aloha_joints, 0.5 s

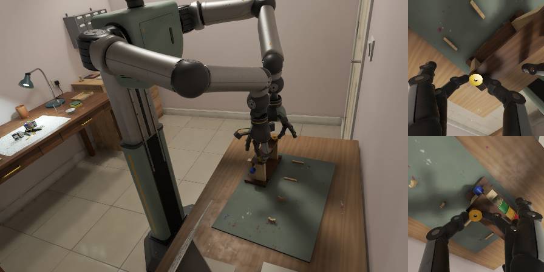R joints 80 8 -105 82 -72 -8 28, 502 -4 136, 0 -1 -100, -71 70 -1, 24, tips 0 -22 145, 23 79 145, 0 19 146, -23 79 145. L joints 96 23 -130 97 -52 1 -158, 508 149 135, 0 0 -100, -77 -64 0, 24, tips 0 21 145, 23 -79 145, 0 -20 147, -23 -87 141. Torso joints 892. Base. Camera 814 -811 762, -49 71 -51, 86 49 -15
[1.668, 0.401, -2.263, 1.686, -0.909, 0.013, -2.757, 0.19, 0.000, 0.021, 0.145, 0.023, -0.079, 0.145, 0.000, -0.020, 0.147, -0.023, -0.087, 0.141, 1.394, 0.144, -1.836, 1.423, -1.262, -0.139, 0.487, 0.19, 0.000, -0.022, 0.145, 0.023, 0.079, 0.145, 0.000, 0.019, 0.146, -0.023, 0.079, 0.145, 0.892, 0.000, 0.000, 0.000]

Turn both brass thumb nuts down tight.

[1.552, 0.472, -2.066, 1.664, -1.067, -0.072, -1.778, 0.26, 0.000, 0.026, 0.144, 0.023, -0.091, 0.138, 0.000, -0.024, 0.147, -0.023, -0.094, 0.136, 1.516, 0.109, -2.022, 1.475, -1.110, -0.026, -0.472, 0.25, 0.000, -0.026, 0.145, 0.023, 0.083, 0.142, 0.000, 0.023, 0.146, -0.023, 0.085, 0.142, 0.892, 0.000, 0.000, 0.000]
